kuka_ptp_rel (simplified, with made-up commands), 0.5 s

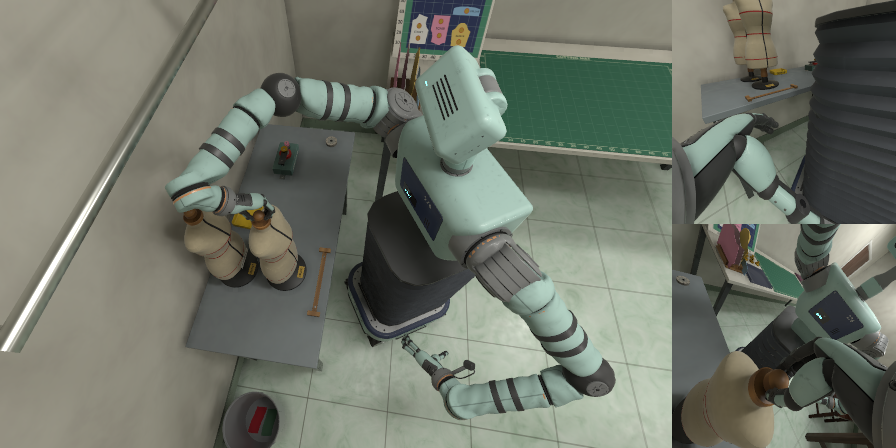R joints 118 38 -110 61 -81 139 -9, 477 -121 430, 0 0 -100, -100 7 0, 21, tips 12 22 105, 18 56 106, 3 54 105. L joints -31 57 -6 110 129 -71 -30, 143 296 74, -46 -49 -75, -73 68 0, 81, tips 12 24 95, 18 -102 96, 3 -102 98. Torso joints 273. Base. Camera 424 321 1134, -15 -44 -89, -93 37 -2

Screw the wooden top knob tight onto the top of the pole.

R: PTP_REL {A1 -7.34, A2 19.33, A3 13.46, A4 20.07, A5 21.78, A6 -45.46, A7 77.39}
R: GRIP(5.5)
L: PTP_REL {A1 0.04, A2 0.00, A3 0.01, A4 -0.12, A5 0.12, A6 -0.09, A7 -0.07}
